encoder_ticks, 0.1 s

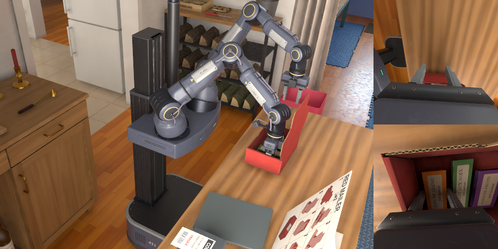R joints -54 71 -71 89 50 63 -20, 510 -100 20, 0 -1 -100, 3 100 -1, 56. L joints 5 27 21 88 -30 74 -68, 486 192 162, -1 0 -100, 100 -4 -1, 50. Torso joints 493. Base. Camera 783 -1352 990, -39 74 -55, 87 49 3
1435,2860,1241,3066,2621,2768,1823,56,2104,2354,2286,3053,1708,2892,1279,50,493,0,0,2048

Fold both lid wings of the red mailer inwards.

1412,2820,1207,3048,2581,2821,1845,56,2092,2365,2288,3024,1709,2913,1281,47,492,0,0,2048
